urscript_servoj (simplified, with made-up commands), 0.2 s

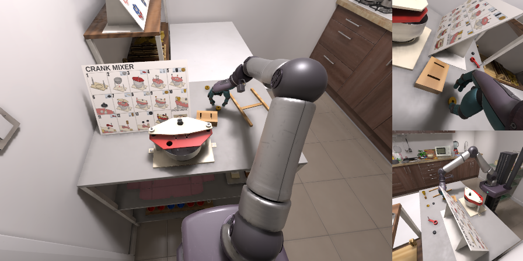R joints 24 45 14 72 30 62 -95, 629 -36 58, -1 0 -100, 38 92 0, 36, tips 15 21 124, 24 71 125, 6 72 125, -10 40 66, -21 39 59. Torso joints 614. Base. Camera 18 144 633, 62 -7 -78, -11 -99 0
servoj([0.4121, 0.7861, 0.2477, 1.2531, 0.5297, 1.0817, -1.6668])
rq_move(161)
set_thumb([0.015, 0.021, 0.124])
set_index([0.024, 0.071, 0.125])
set_middle([0.006, 0.072, 0.125])
set_ring([-0.010, 0.040, 0.066])
set_little([-0.021, 0.039, 0.059])
set_torso([0.614])
set_base([0.000, 0.000, 0.0000])

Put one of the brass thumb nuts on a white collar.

servoj([0.4057, 0.8342, 0.2412, 1.1897, 0.5219, 1.0906, -1.6586])
rq_move(157)
set_index([0.024, 0.073, 0.125])
